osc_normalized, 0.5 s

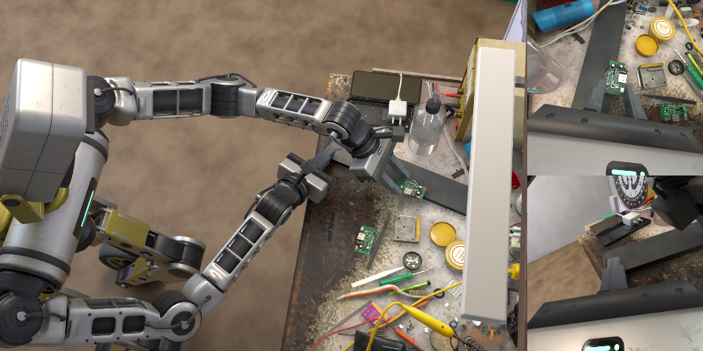R 524 291 28, 42 86 -30, 90 -44 0, 0. L 682 238 41, 64 -19 -74, -29 -96 0, 32. Camera 608 -409 1342, -15 42 -89, 98 19 -7

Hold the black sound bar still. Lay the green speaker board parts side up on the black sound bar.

[0.000, 0.000, 0.000, 0.000, 0.000, 0.000, 1.00, -0.041, 0.151, -0.055, 0.000, 0.000, 0.000, 0.47]
